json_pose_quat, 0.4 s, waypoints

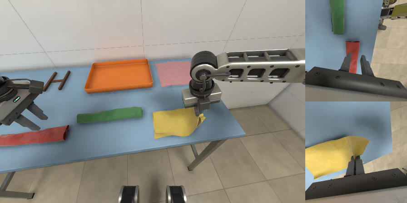R 387 -178 72, 1 -23 -97, 4 -97 23, 2. L 315 362 120, 0 0 -100, -100 3 0, 28. Base. Head 0 49. Camera 118 0 442, 66 0 -75, 0 -100 0
{"right": {"position": [0.387, -0.178, 0.072], "rotation": [0.118, 0.993, 0.022, 0.004], "gripper": 0.002}, "left": {"position": [0.315, 0.362, 0.120], "rotation": [0.002, 0.696, -0.718, -0.002], "gripper": 0.028}, "base": [0.000, 0.000, 0.000], "head": [0.000, 0.849]}

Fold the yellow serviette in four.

{"right": {"position": [0.384, -0.131, 0.092], "rotation": [0.206, 0.978, 0.022, 0.007], "gripper": 0.003}, "left": {"rotation": [0.001, 0.699, -0.715, -0.002]}, "head": [-0.001, 0.850]}
